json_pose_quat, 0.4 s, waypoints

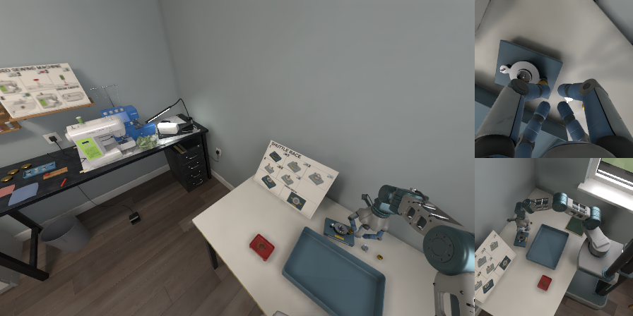R 659 42 836, 0 0 -100, -19 -98 0, 25, tips 0 -22 157, 22 0 158, 0 22 157, -22 0 157. Base. Camera 4 221 1565, 58 53 -62, 67 -74 0
{"arm": {"position": [0.659, 0.042, 0.836], "rotation": [0.000, 0.996, -0.093, 0.001], "gripper": 0.025, "thumb": [0.000, -0.022, 0.157], "index": [0.022, 0.000, 0.158], "middle": [0.000, 0.022, 0.157], "ring": [-0.022, 0.000, 0.157]}, "base": [0.000, 0.000, 0.000]}

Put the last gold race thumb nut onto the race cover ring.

{"arm": {"position": [0.656, 0.006, 0.832], "rotation": [0.000, 0.961, 0.277, 0.002], "thumb": [0.000, -0.021, 0.157], "ring": [-0.023, 0.000, 0.157]}}
